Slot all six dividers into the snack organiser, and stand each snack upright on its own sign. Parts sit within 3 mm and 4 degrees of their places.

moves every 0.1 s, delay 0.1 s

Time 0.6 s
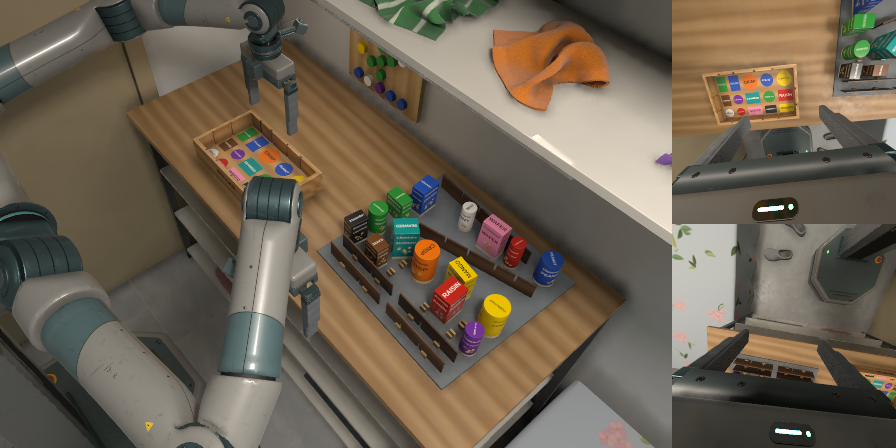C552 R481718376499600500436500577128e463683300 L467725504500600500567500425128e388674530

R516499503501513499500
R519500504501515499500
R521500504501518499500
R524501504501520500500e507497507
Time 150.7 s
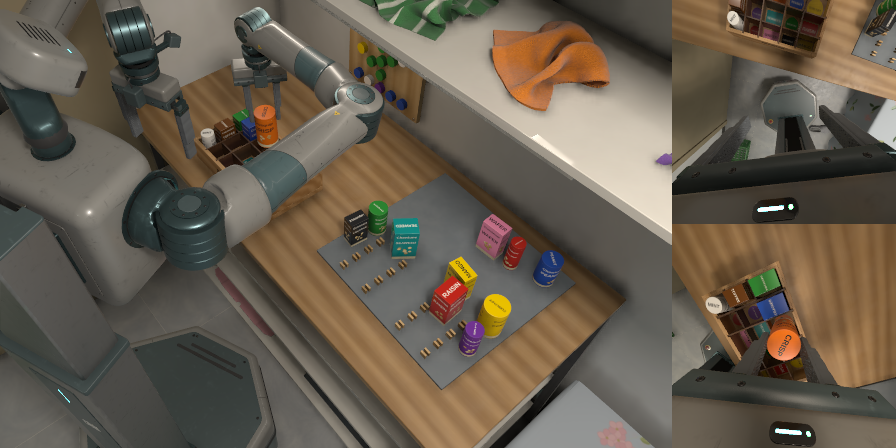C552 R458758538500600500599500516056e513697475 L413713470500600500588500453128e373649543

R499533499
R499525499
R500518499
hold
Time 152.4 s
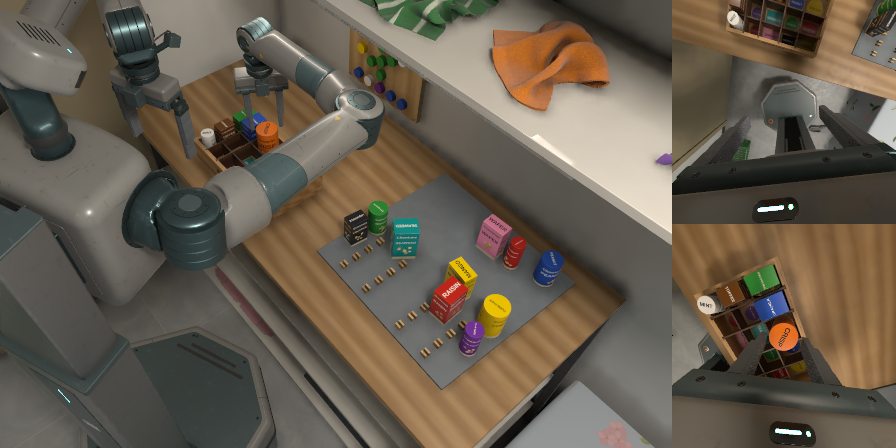C552 R458762538500600500599500516064e513700474 L413713470500600500588500453128e373649543

R546492472500497500485
R556498467500497500500
R560500464500496500500
R560500463499496500500
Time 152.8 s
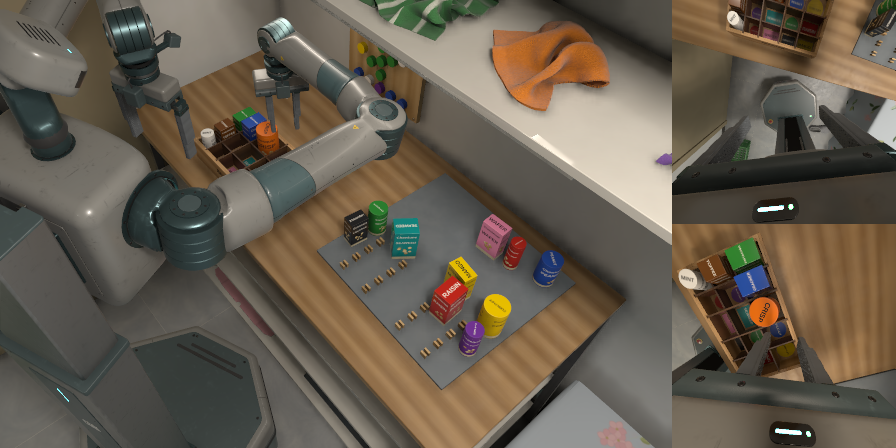C552 R474757529500600501598500519049e524698464 L414713470500600500588500453128e373649543

R560500463499496500500
R560500463499497500500
R561500463500497499500
R561500463500497499500
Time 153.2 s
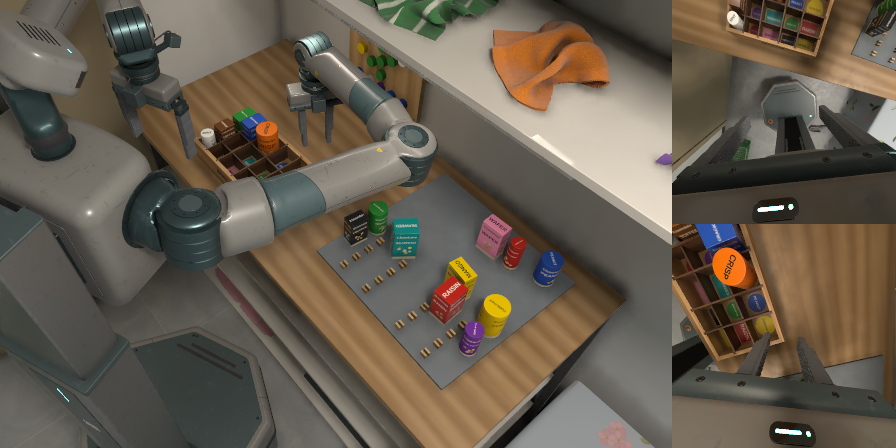C552 R494758516500600500597500523049e537698446 L414713470500600500588500453128e373649543

R561500463500496499500
R560500464499496500500
R560500464499496500500
R560500464499497500500e515495449
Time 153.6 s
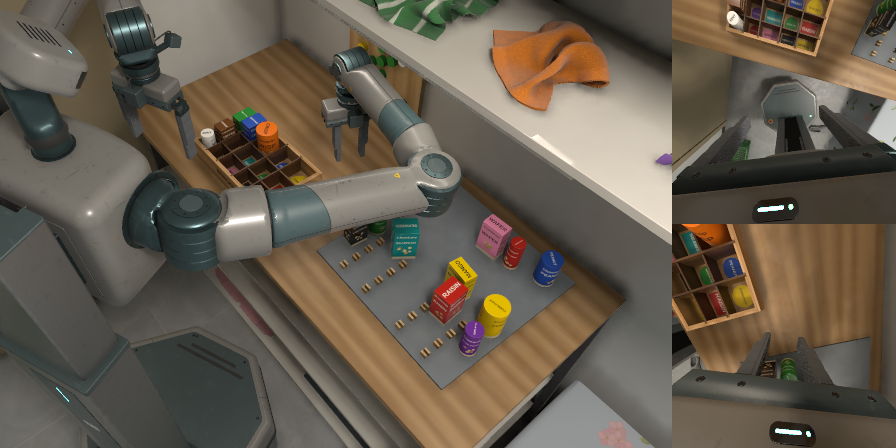C552 R515758504500600500596500527049e545698427 L414713470500600500588500453128e373649543

R561500463500497499500e512495452
R561500463500497499500e510494452
R560500463500496499500
R560500464500496500500
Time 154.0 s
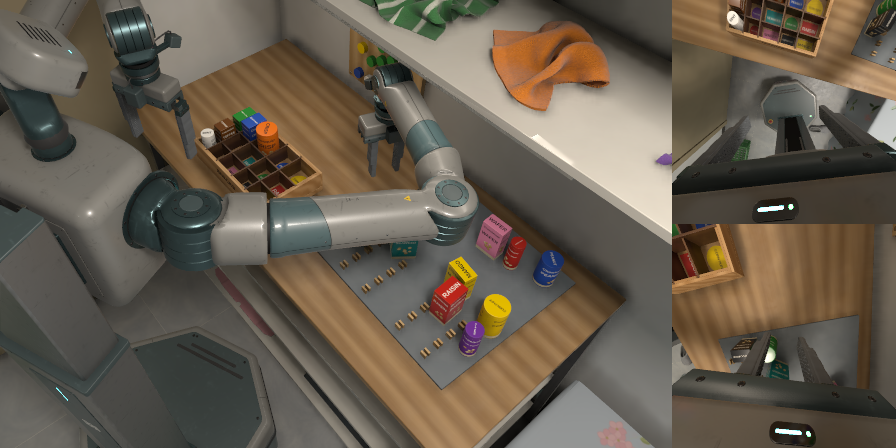C552 R535759491500600500595500531049e550696410 L414713470500600500588500453128e373649543

R560500464500496500500
R560500464500497500500
R560499463500497499500
R560499463500497499500
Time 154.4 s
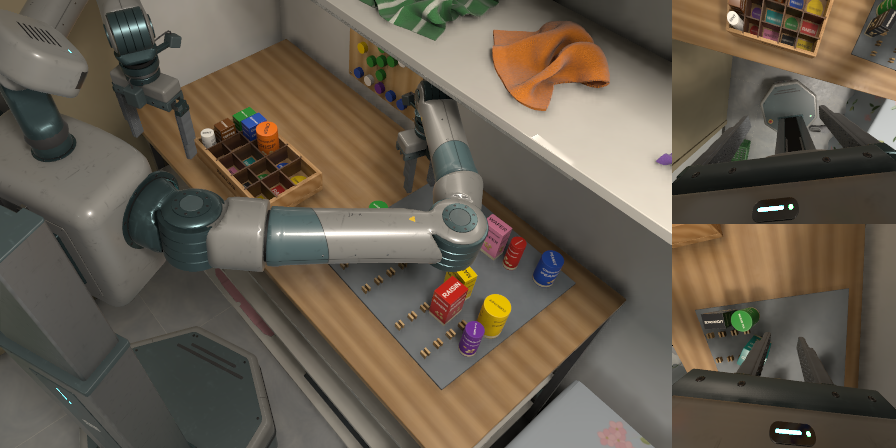C552 R556759479499600500594501535049e551695395 L414713470500600500588500453128e373649543

R561499463500496499500
R561499464500496499500
R560500464500496499500
R560500464499497499500e499496489
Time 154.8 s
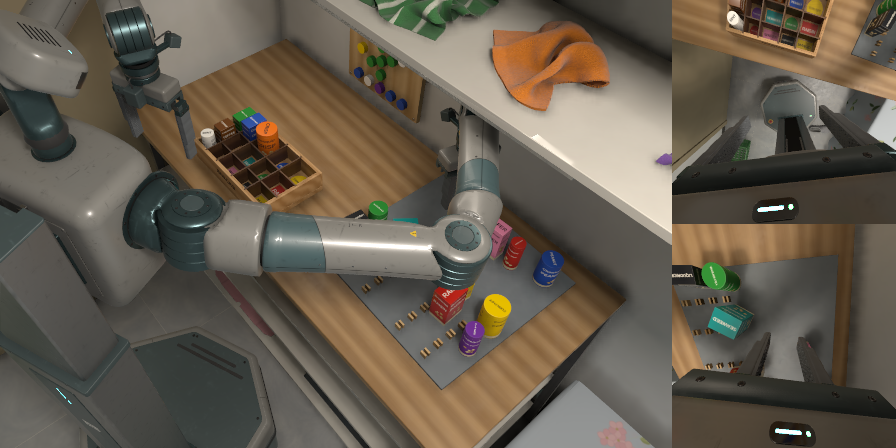C552 R577759467499600501592500539049e551694386 L414713470500600500588500453128e373649543

R560500463499497499500e500497496
R560499464500497499500e500497499
R555502467500497499500e500498503
R546508471500497499500e501502508
